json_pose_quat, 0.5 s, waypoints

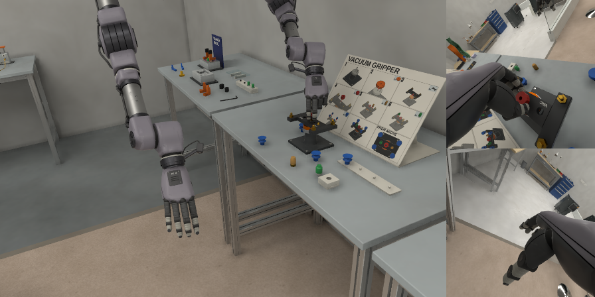R 615 -96 43, 0 0 -100, 100 0 0, 96, tips 15 -12 123, 26 105 124, 5 106 125, -16 106 122, -40 102 103. L 279 408 120, 0 1 -100, -93 37 0, 23, tips 15 -28 124, 22 -65 125, 5 -66 125, -12 -42 56, -28 -39 51. Base. Camera 1408 -143 640, -87 17 -46, 23 97 -8
{"right": {"position": [0.615, -0.096, 0.043], "rotation": [0.000, 0.707, 0.707, 0.000], "gripper": 0.096, "thumb": [0.015, -0.012, 0.123], "index": [0.026, 0.105, 0.124], "middle": [0.005, 0.106, 0.125], "ring": [-0.016, 0.106, 0.122], "little": [-0.040, 0.102, 0.103]}, "left": {"position": [0.279, 0.408, 0.120], "rotation": [0.002, -0.563, 0.827, 0.002], "gripper": 0.023, "thumb": [0.015, -0.028, 0.124], "index": [0.022, -0.065, 0.125], "middle": [0.005, -0.066, 0.125], "ring": [-0.012, -0.042, 0.056], "little": [-0.028, -0.039, 0.051]}, "base": [0.000, 0.000, 0.000]}

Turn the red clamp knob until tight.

{"left": {"position": [0.279, 0.410, 0.120], "rotation": [0.001, -0.102, 0.995, 0.002], "gripper": 0.008, "thumb": [0.016, -0.047, 0.118], "index": [0.021, -0.056, 0.123], "middle": [0.005, -0.057, 0.121], "ring": [-0.012, -0.043, 0.056], "little": [-0.028, -0.040, 0.051]}}
